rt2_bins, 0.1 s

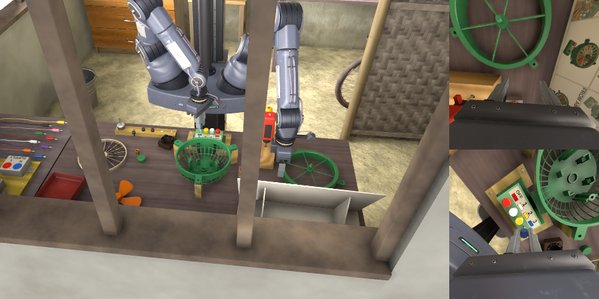R 268 18 99, 0 0 -100, 90 -44 0, 16. L 465 340 92, 0 0 -100, 100 0 0, 65. Base. Camera 1463 226 1085, -73 -7 -68, -10 99 1

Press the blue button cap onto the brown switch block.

0 128 128 127 128 128 128 237 128 128 128 128 128 128 104 128 128 128
